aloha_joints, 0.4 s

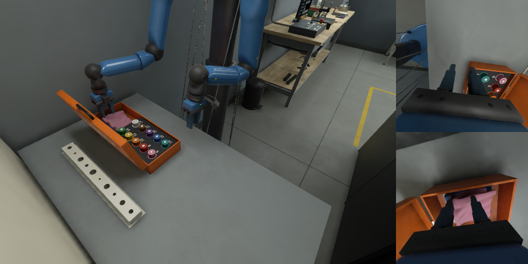R joints 8 10 84 1 -92 -97, 501 -269 67, 3 2 -100, -100 1 -3, 41. L joints -9 -18 127 -1 -103 -81, 339 178 148, 10 -1 -99, 99 0 10, 32. Torso joints 845. Base. Camera 831 585 701, -58 -44 -69, -63 77 4
[-0.153, -0.306, 2.209, -0.010, -1.799, -1.421, 0.34, 0.138, 0.173, 1.459, 0.024, -1.604, -1.702, 0.44, 0.845, 0.000, 0.000, 0.000]

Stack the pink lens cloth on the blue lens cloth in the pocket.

[0.204, -0.373, 2.243, 0.021, -1.746, -1.771, 0.34, 0.138, 0.178, 1.374, 0.026, -1.515, -1.704, 0.40, 0.845, 0.000, 0.000, 0.000]
